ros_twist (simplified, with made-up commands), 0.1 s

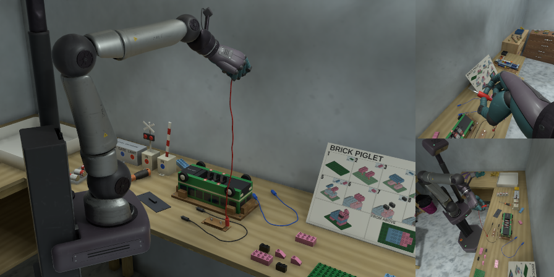R 496 133 565, 39 48 -79, 75 -66 -3, 1, tips 19 34 106, 19 56 109, 6 45 62, -10 43 56, -22 42 50. Base. Camera -160 -1169 943, 37 85 -37, 92 -39 0

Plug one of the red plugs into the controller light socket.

twist: {linear: {x: -0.079, y: 0.004, z: 0.003}, angular: {x: 0.01, y: -0.01, z: -0.48}}
gripper: {position: 0.000}
thumb: {thumb_x: 0.001, thumb_y: 0.010, thumb_z: -0.010}
index: {index_x: 0.001, index_y: -0.010, index_z: -0.010}
middle: {middle_x: 0.000, middle_y: 0.000, middle_z: 0.000}
ring: {ring_x: 0.000, ring_y: 0.000, ring_z: 0.000}
little: {little_x: 0.000, little_y: 0.000, little_z: 0.000}
cmd_vel: {linear: {x: 0.000, y: 0.000}, angular: {z: 0.00}}
